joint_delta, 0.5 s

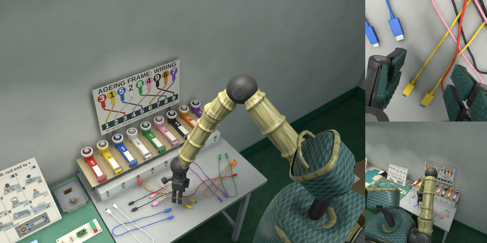R joints 130 -5 24 112 140 24 26, 633 13 70, 1 0 -100, 51 -86 0, 62. Torso joints 668. Camera -10 711 1464, 49 -54 -68, -73 -69 2

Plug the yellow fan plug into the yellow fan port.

R509476477556478435701503
